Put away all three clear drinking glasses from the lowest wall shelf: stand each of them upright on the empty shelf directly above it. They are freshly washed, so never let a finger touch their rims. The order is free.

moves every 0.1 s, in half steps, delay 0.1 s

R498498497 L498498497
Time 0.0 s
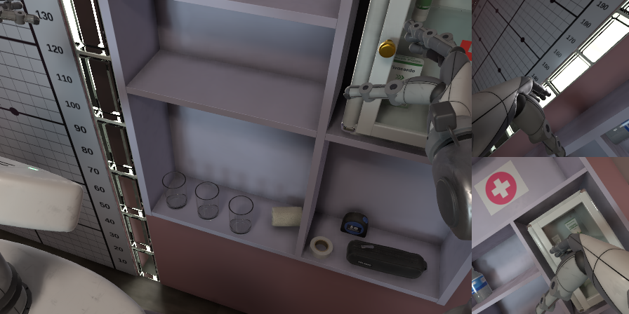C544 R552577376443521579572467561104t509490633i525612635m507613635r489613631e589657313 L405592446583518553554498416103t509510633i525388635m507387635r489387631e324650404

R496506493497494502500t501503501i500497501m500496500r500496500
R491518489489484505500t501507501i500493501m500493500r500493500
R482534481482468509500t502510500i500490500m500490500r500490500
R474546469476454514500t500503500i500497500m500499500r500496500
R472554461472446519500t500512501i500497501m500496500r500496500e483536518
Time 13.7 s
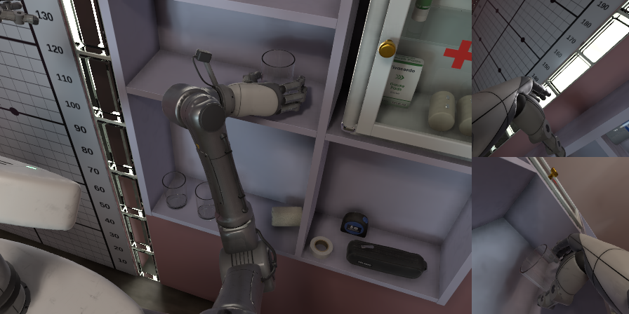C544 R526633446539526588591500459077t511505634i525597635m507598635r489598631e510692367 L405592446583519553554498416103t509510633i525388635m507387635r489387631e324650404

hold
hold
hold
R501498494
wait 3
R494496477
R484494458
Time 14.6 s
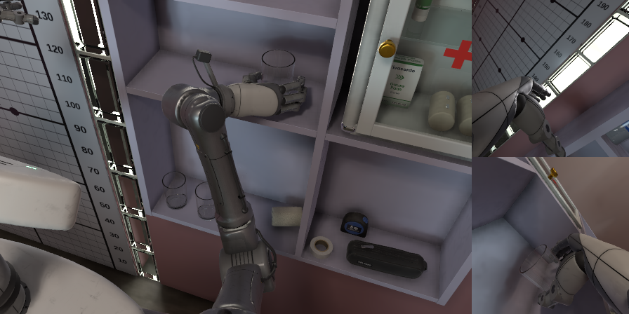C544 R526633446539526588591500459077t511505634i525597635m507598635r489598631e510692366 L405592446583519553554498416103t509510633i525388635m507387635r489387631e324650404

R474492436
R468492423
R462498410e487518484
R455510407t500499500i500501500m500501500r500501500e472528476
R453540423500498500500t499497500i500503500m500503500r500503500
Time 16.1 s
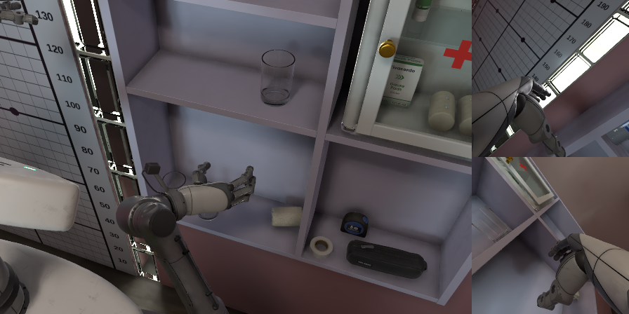C544 R497682421528525593596500472082t511502634i525600635m507601635r489601631e505722325 L404592446583519553554498416103t509510633i525388635m507387635r489387631e324650404

R469604504498490501500e509512460
R469604504500490500500e504510463
R469604504500492500500e511506476
R469604504498492501500e511502488
R471606507498490501500e503502491
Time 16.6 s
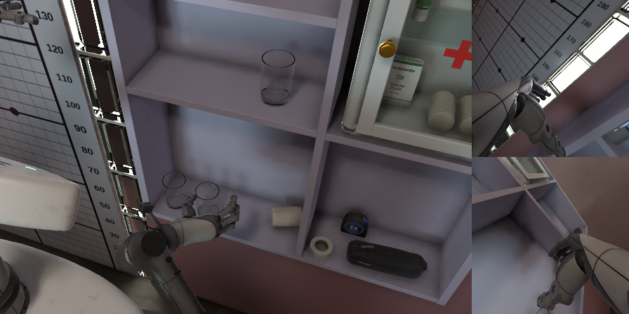C544 R489709423521525595598499479082t511502634i525600635m507601635r489601631e507724317 L405592446583519553554498416103t509510633i525388635m507387635r489387631e324650404

R474604512498490501500e494504492
R479604519498490501500e490502499
R484598527e486498514
R492588532e482494524
R498566530
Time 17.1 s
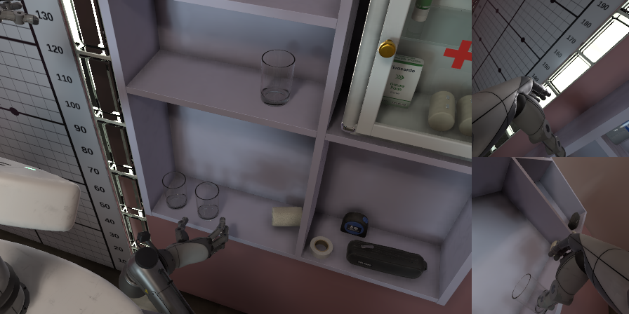C544 R483737428515525596599499485082t511502634i525600635m507601635r489601631e504724318 L405592446583519553554498416103t509510633i525388635m507387635r489387631e324650404

R501544523
R502520513
hold
hold
R502498496
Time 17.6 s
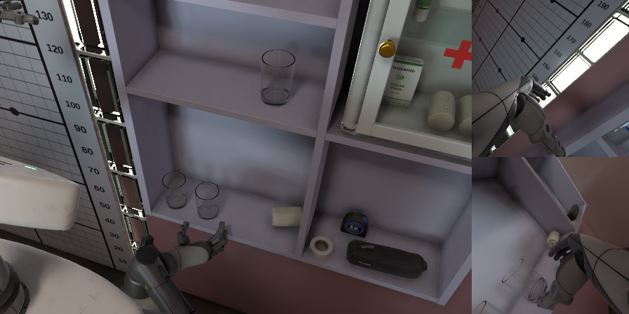C544 R482745433514526596599500485082t511502634i525600635m507601635r489601631e502723320 L405592446583519553554498416103t509510633i525388635m507387635r489387631e324650404

R503498501
R504502517
R504504536
R507506553
R507504565500498500500e499472570
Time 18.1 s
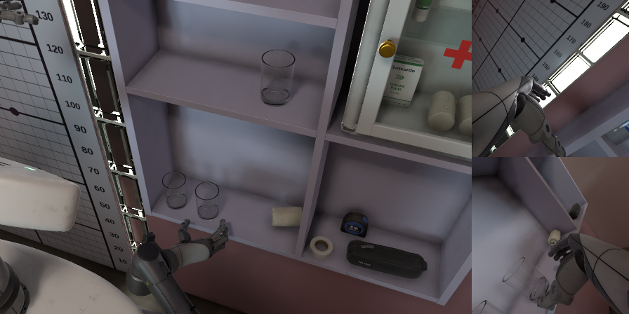C544 R483746438514526596599500485082t511502634i525600635m507601635r489601631e500722326 L405592446583519553554498416103t509510633i525388635m507387635r489387631e324650404

R507502565e515462584
R510498558t500503500i500497500m500498500r500498500e518456584
R509496547t501506500i500494500m500495500r500494500e506464563
R508496533t501509500i500491500m500491500r500491500e502472547
R504496517t502510500i500490500m500490500r500490500e505480533
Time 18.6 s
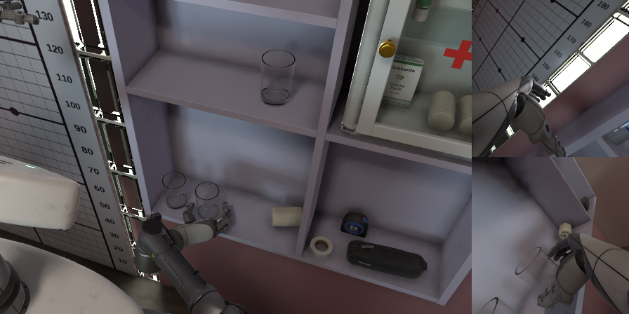C544 R485747454514525596599499486075t511506634i525596635m507597635r489597631e503713344 L405592447583519553554498416103t509510633i525388635m507387635r489387631e324650404

R503496505t502511500i500489500m500489500r500489500e507486522
Rt500498500i500489500m500489500r500489500e503492512
Rt500503500i500498500m499500500r500496500
R501498497t501515500i499497500m500501500r500499500
Rt502526497i499495499m500501499r500499500
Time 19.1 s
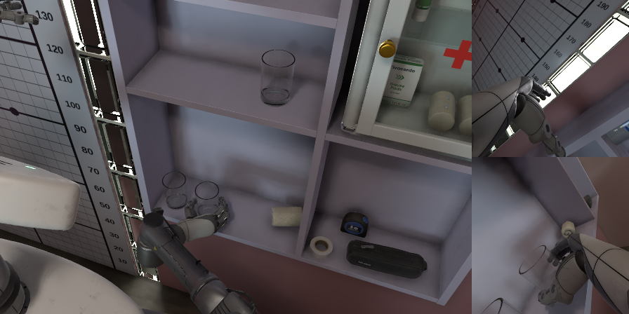C544 R485747456513526596599500486062t512508634i525586635m506587635r489585631e504711346 L405592446583519553554498416103t509510633i525388635m507387635r489387631e324650404

Rt502526497i499491499m500496499r500499500
Rt502524497i499487499m500492499
R502494496t501522497
R502488492t501522497
R499468481t501523497
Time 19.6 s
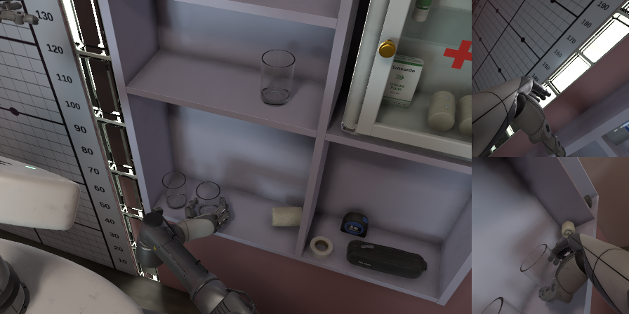C544 R485747455513526596599499486059t512513634i525587636m507588635r489588632e505711346 L405592447583519552554498416103t509510633i525388635m507387635r489387631e324650404

R497454471t501523497
R496462476t501523497
R499482488t501523497
Rt501523497
Rt501523497
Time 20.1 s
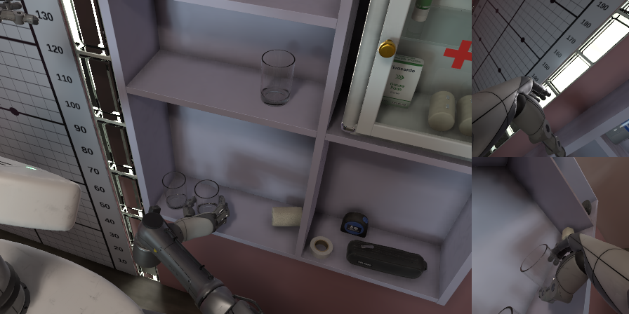C544 R485740451513526596599500486059t512513634i525587636m507588635r488588632e508713343 L405592446583518553554498416103t509510633i525388635m507387635r489387631e324650404

Rt501523497
Rt501523497
R500486493t501523497
R500470486t501523497e514498500
R498446475500498500500t501523497e526498495
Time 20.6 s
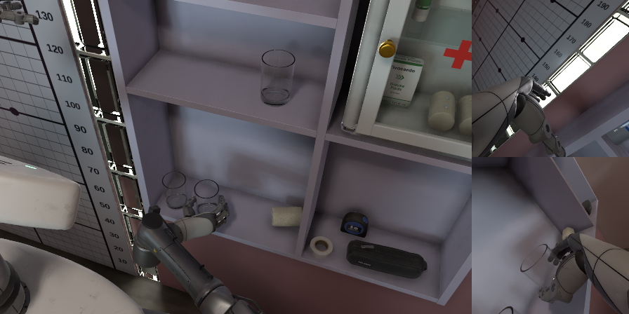C544 R484738451513526596599500486059t512513634i525587636m507588635r488588632e509713342 L405592446583519552554498416103t509510633i525388635m507387635r489387631e324650404

R497422466t501523497e533500492
R496406457501496502500t501523497e535498491
R496400455t501523497e534496494
R495394453502496499500t501523497e529492500
R493394457t501523497e522492507
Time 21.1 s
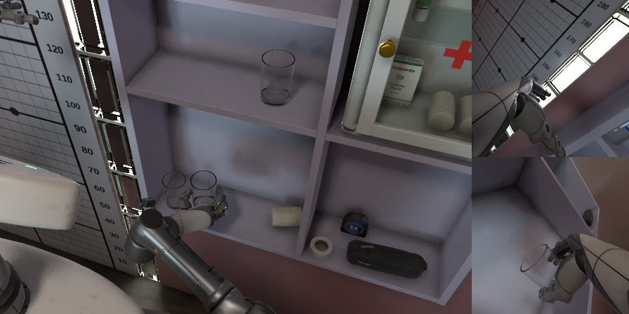C544 R483717441511527596599500489059t512513634i525587636m507588635r488588632e519712340 L405592446583518552554498416103t509510633i525388635m507387635r489387631e324650404

R492392460502496499500t501523497e504498502
R490390463t501523497e482508495
R489388466503498501500t501523497e463514491
R488388472503498501500t501523497e457506504
R487388477503496498500t501523497e448502513
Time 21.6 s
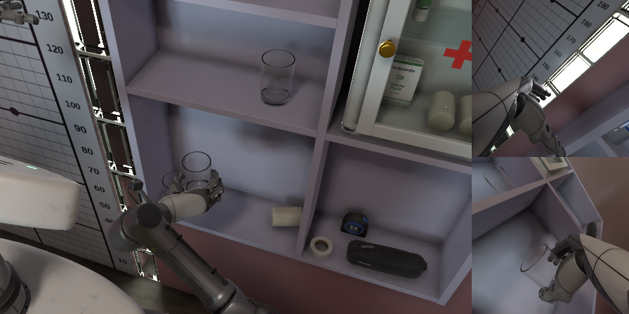C544 R481689432507527596600500492059t512513634i525587636m507588635r488588632e514714339 L405592446583518552554498416103t509510633i525388635m507387635r489387631e324650404

R485388481t501523497e438498519
R484388487503498501500t501523497e447482540
R482388491503498501500t501523497e474456570
R483388492502496499500t500523497e487440585
R484388494502496499500t500523497m499493499e467446573
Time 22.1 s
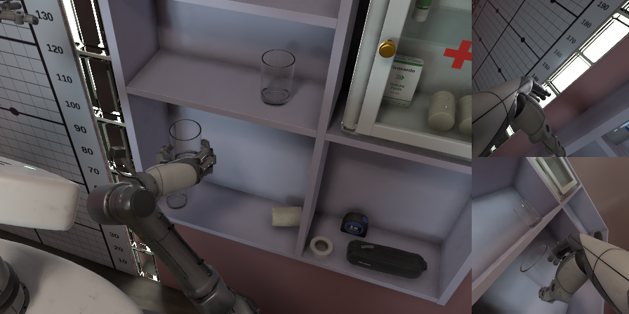C544 R476661428504526596600500496059t512513634i525587636m507588635r488588632e504706352 L404592446583518553554498416103t509510633i525388635m507387635r489387631e324650404

R481386493t500523497e436454555
R479386494503496501500t500523497e422454545
R481392508502496499500t500523497m500493499e434446549
R488408529502496499500t500523497e462438554
R495432554t500523497e495436554
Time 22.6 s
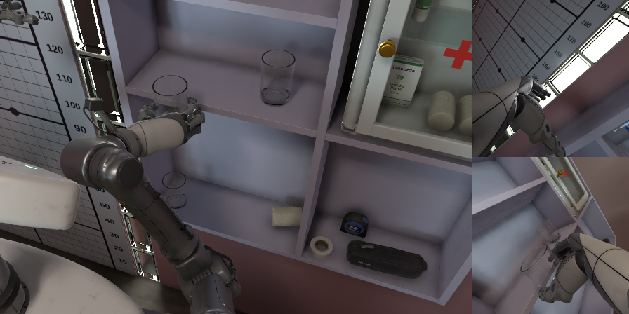C544 R471632430501527596600500499059t512513634i525587636m506588635r488588632e488692366 L404592446583518553554498416103t509510633i525388635m507387635r489387631e324650404

R503464573t500523497e531440549
R507490582t500523497e555446543
R511504584t500523497e566448538
R511510584t500523497e563446533
R511512582t500523496e555448528
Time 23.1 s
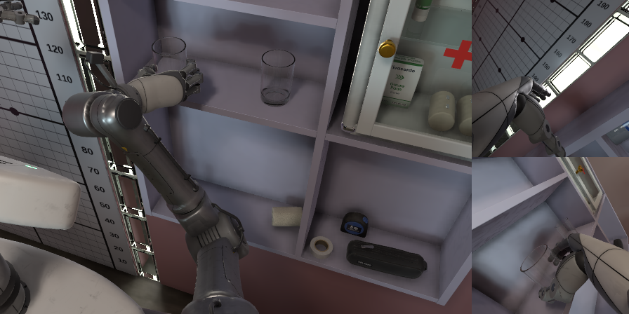C544 R471627451501526597600499499059t512513634i525587636m506588635r488588632e500677378 L405592447583519553554498416103t509510633i525388635m507387635r489387631e324650404

R511514570t500523496e537460519
R510520551t500523496e524476511
R507522529t500523497e518492502
R505524511t499523497e511504498
R504518499t500512499i500494500m500496500r500498500
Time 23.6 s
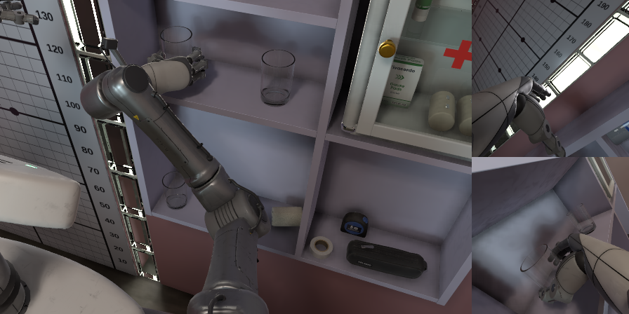C544 R472631466501526597600499500059t512513634i525587636m506588635r488588632e506672380 L405592447583519553554498416103t509510633i525388635m507387635r489387631e324650404

Rt500500499i500500501m500499500r500500501
Rt500499500i500501500m500501500r500501500
hold
Rt500500501i500501499m500501499r500502499
Ri500501500m500502500r500502500
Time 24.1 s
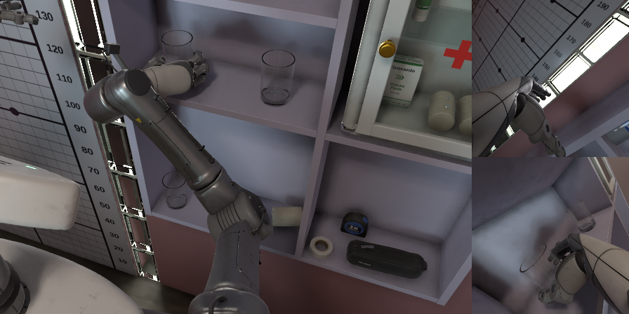C544 R472633466500526597600499500063t512510634i525589636m506590635r488589632e506673380 L405592446583519553554498416103t509510633i525388635m507387635r489387631e324650404

Rt499496500i500505500m500505500r500505500
Rt499493499i500508500m500508500r500508500
Rm500506500
Rt500497500
R501496487e493506497
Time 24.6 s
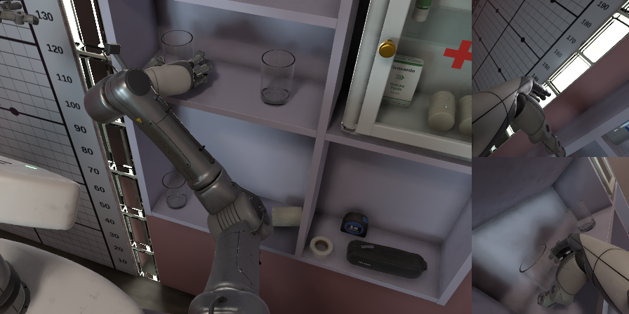C544 R472633466500526597600500500077t511504633i525597636m506597635r488597631e506673380 L405592446583519552554498416103t509510633i525388635m507387635r489387631e324650404

R502494467e492516491
R500492442e498520489
R498492422e499522488
R494494408e472546476
R491494396e433572458
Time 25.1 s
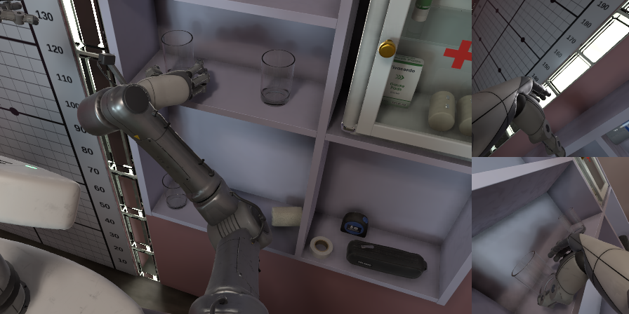C544 R472632451500526597600499500077t511504634i525597636m506597635r488598631e505680376 L405592446583519552554498416103t509510633i525388635m507387635r489387631e324650404

R490508391t500498500i500503500m500503500r500503500e423584443
R492528397500500500500e442582435
R495556424501496502500t500498500e488572438
R498586461501494502500e543554450
R503606491500492500500e578540458
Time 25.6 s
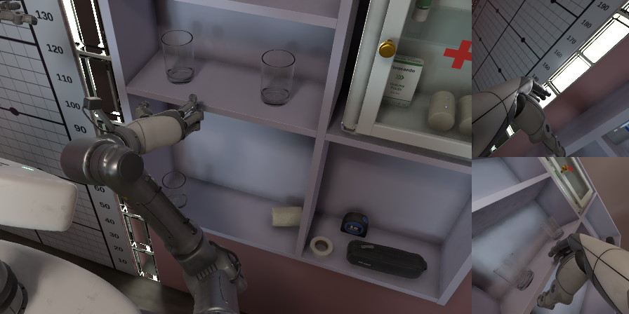C544 R469643430496525597600500504082t511502634i525600636m506600635r488601631e498699361 L404592446583518552554498416103t509510633i525388635m507387635r489387631e324650404

R505614504499492498500e582532457
R502614506498490501500e565536450
R499612506498490501500e548542439
R499612503498490501500e539542436
R502610503500490500500e537536437
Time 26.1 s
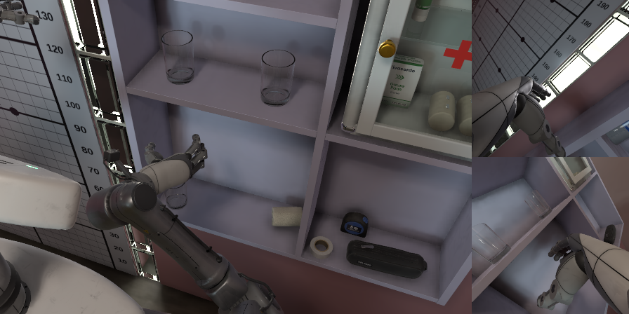C544 R469673432489525596599500511082t511502634i525600636m506600635r488601631e514709347 L404592446583518552554498416103t509510633i525388635m507387635r489387631e324650404

R503612505500490500500e535530441
R503610508498490501500
R503610508498490501500
R501610509500490500500
R499610510500490500500e519510468
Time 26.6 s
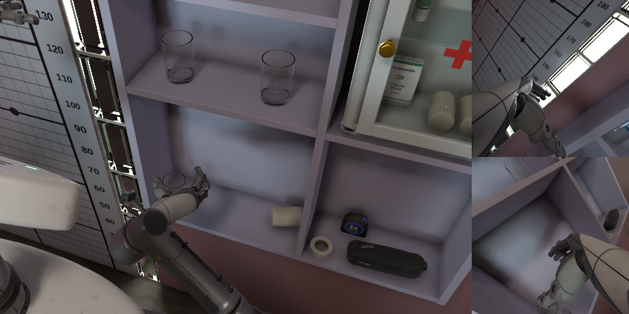C544 R469702434481525595598500520082t511502634i525600636m506600635r488601631e521716333 L405592446583519552554498416103t509510633i525388635m507387635r489387631e324650404

R499608513500492500500e513506479
R499608517500494500500
R499608520
R496606522
R494598523e469504508
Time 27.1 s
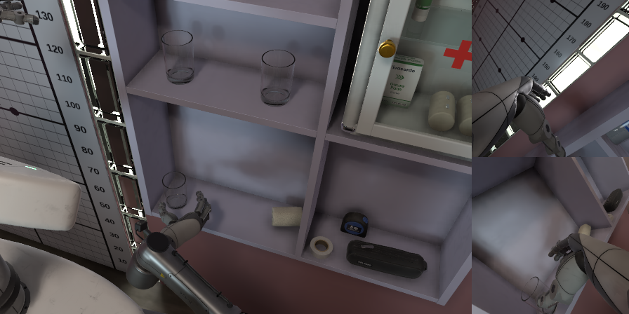C544 R468731440477525594597500524082t511502634i525600636m506600635r488601631e519718329 L405592446583519553554498416103t509510633i525388635m507387635r489387631e324650404

R494584521497500499500e471500514
R498560516e477500513
R498534508e485500510
R499514503e493498507
R500500500
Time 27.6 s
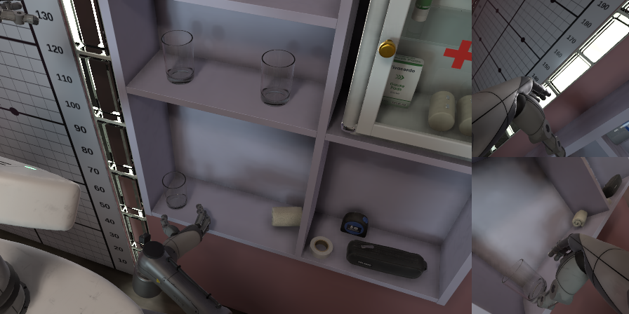C544 R467746443477526594597500524082t511502634i525600636m506600635r488601631e515718331 L405592447583519553554498416103t509510633i525388635m507387635r489387631e324650404

hold
hold
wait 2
R500498500
hold
hold
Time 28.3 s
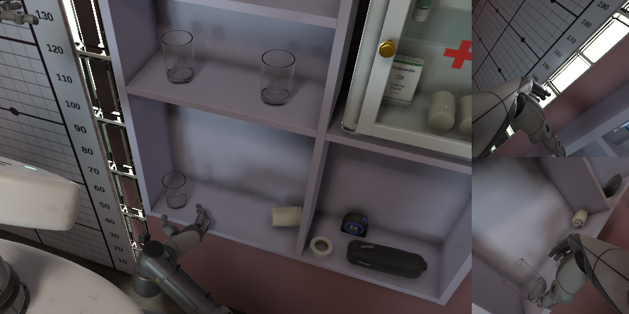C544 R467745444477526594597500524082t511502634i525600636m506600635r488601631e514718331 L405592446583519553554498416103t509510633i525388635m507387635r489387631e324650404

hold
R494500513
R488502532
R483502550
R481504558
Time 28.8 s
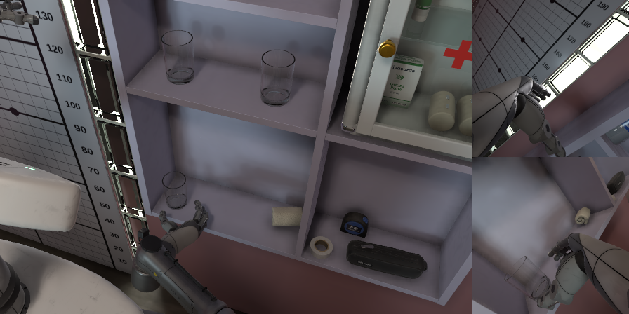C544 R464746450477526594597500524082t511502634i525600636m506600635r488601631e510716336 L405592446583519553554498416103t509510633i525388635m507387635r489387631e324650404

R484500559
R486498555t500501500i500499500m500498500r500499500e465472552
R490498543t501505500i500495500m500495500r500495500e478468553
R494498531t501508500i500492500m500492500r500492500e487466549
R497496517t502510500i500490500m500490500r500490500e496472537
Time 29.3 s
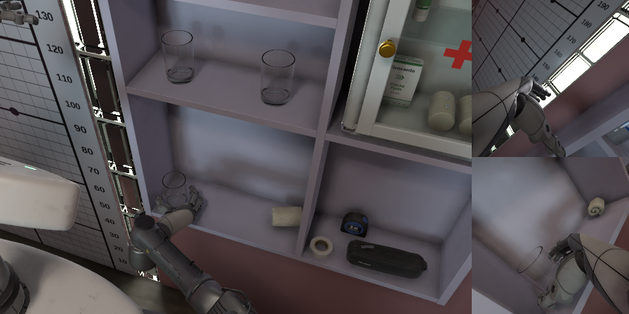C544 R461747464477526594597500524073t511506634i525595636m506595635r488596631e502709349 L405592447583519553554498416103t509510633i525388635m507387635r489387631e324650404

R499496506t502511500i500489500m500489500r500489500e501482523
Rt502511500i500489500m500489500r500489500
Rt500502500i500499500m500499500r500495500
Rt500512499i499497499m500499499r500499500
Rt501521498i499493499m500498499r500498500
Rt502524497i499490499m500495499
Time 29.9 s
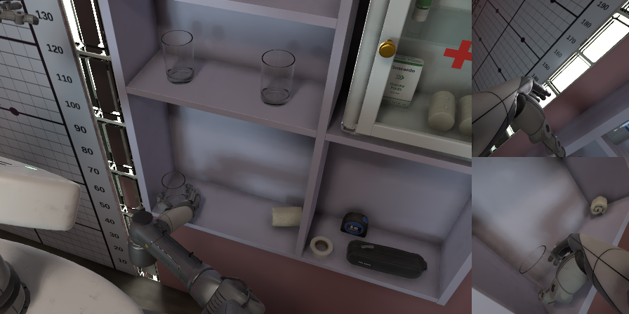C544 R460747465477526594597500524060t512512634i525588635m506589635r488587632e503707351 L404592446583519553554498416103t509510633i525388635m507387635r489387631e324650404

Rt502524497i499487499m500492499
R502494496t501523497
R503486493t501523497
R505468482t501523497r501497499
R507454471t501524497
R508464476t501524497
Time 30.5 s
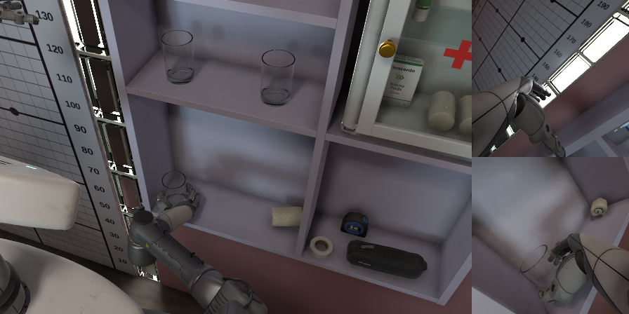C544 R461743463477526594597500524059t512513634i525587635m506588635r489587632e507709349 L405592447583519552554498416103t509510633i525388635m507387635r489387631e324650404

Rt501524497
R501494497t501524497i499488499r500497500
Rt501524497
Rt501524497
R501494494t501523497
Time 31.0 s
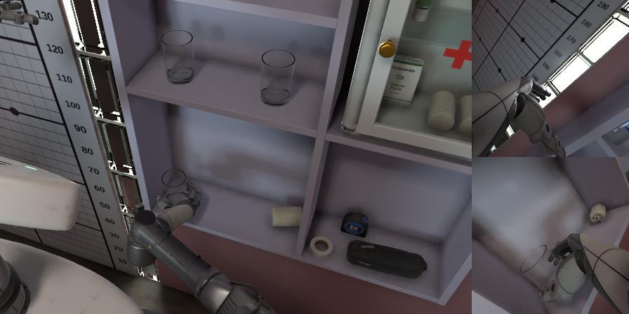C544 R461740461477526594597500524059t512513634i525587635m506588635r489587631e509709348 L404592447583519552554498416103t509510633i525388635m507387635r489387631e324650404

R503478486t501523497
R506460477500504500500t501523497e518498498
R511434462500508500500t501523497e524498493
R511414452503510501500t501523497e527500489
R512402446503510501500t501523497e525502491
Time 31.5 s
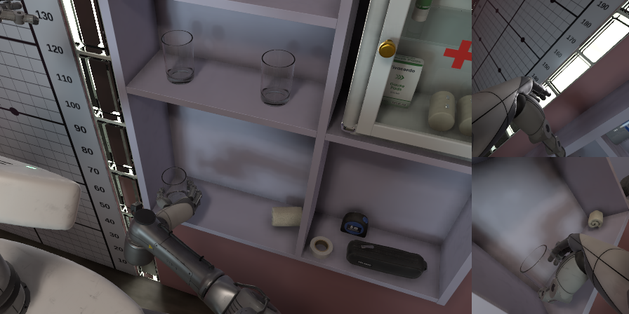C544 R463730455480527594598500521059t512513634i525587635m506588635r489587631e514709346 L405592447583519552554498416103t509510633i525388635m507387635r489387631e324650404

R511400445500510500500t501523497e520500494
R514398445500510500500t501523497e515498497
R514396445503512501500t501523497e509496503
R516396448503512501500t501523497e505492511
R518394452502512499500t501523497e499492513
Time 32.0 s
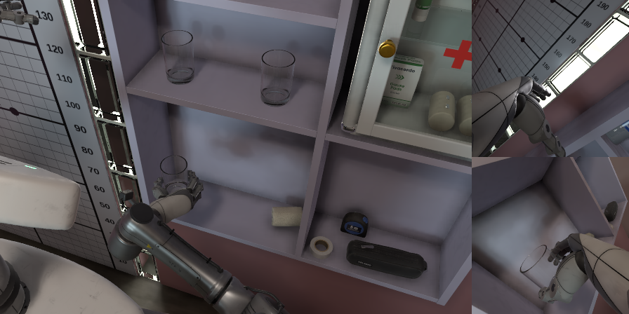C544 R466704441489526596599500512059t512513634i525587635m506588635r489587631e519709345 L405592446583518552554498416103t509510633i525388635m507387635r489387631e324650404

R521394455502512499500t501523497e477506498
R524390457503512501500t501523497e455520487
R527392461503512501500t501523497e443520487
R529390464502512499500t501523497e435514493
R534390468502514499500t501523497e447496514
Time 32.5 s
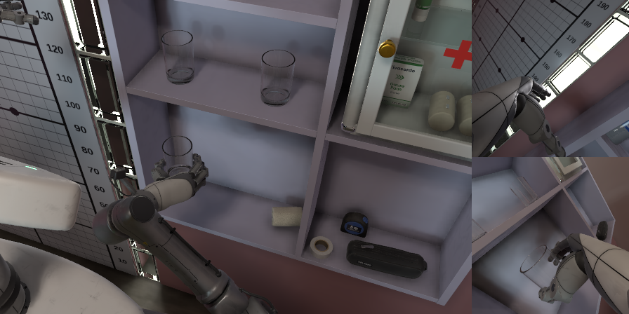C544 R473676430498527596600500502059t512513634i525587635m506588635r489587631e509712343 L405592446583518552554498416103t509510633i525388635m507387635r489387631e324650404

R536390471503514501500t501523497e466478539
R535390474503512501500t501523497i500488499e484460559
R537392476502512499500t501523497e470462556
R535390474502512499500t501523497e445466544
R534390475502514499500t501523497e431466541
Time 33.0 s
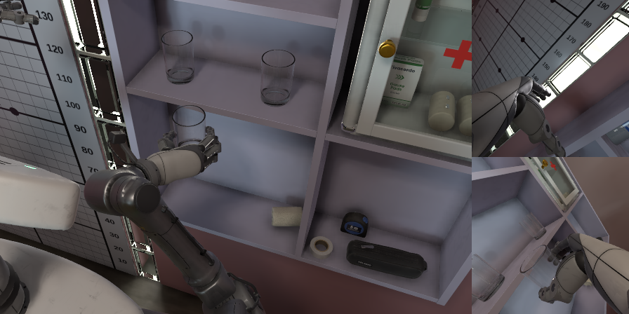C544 R482649424507527596600500492059t512513634i526587636m506588635r489587631e499705355 L405593447583519552554498416103t509510633i525388635m507387635r489387631e324650404

R536392488502514499500t501523497e441452549
R539404508503514501500t501523497e462444554
R540432538t501523497e504446553
R537462567502504499500t501523497e544452545
R531488583t501523497e568458537
